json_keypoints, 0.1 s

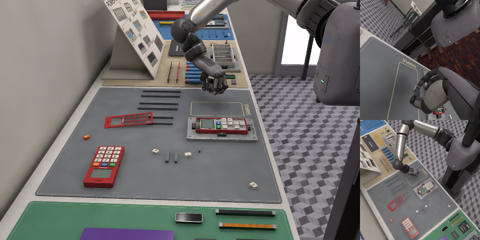R 371 -130 44, -3 8 -100, -84 54 7, 4, tips 15 27 91, 15 50 92, 5 37 56, -8 35 50. Base. Camera 417 764 473, 5 -86 -50, -100 -6 -1
{"arm": {"points": [374.2, -139.3, 163.2, 380.6, -136.5, 42.8, 360.9, -123.7, 44.4], "thumb": [14.6, 27.3, 90.6], "index": [15.1, 49.9, 91.6], "middle": [5.2, 36.9, 56.3], "ring": [-8.3, 35.0, 50.1]}, "base": [0.0, 0.0, 0.000]}

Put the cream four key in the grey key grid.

{"arm": {"points": [373.5, -113.2, 162.1, 373.8, -105.5, 42.0, 354.1, -102.7, 43.7], "thumb": [15.4, 30.2, 89.6], "index": [15.0, 47.6, 90.5], "middle": [5.1, 36.9, 56.9], "ring": [-8.2, 35.0, 50.0]}}
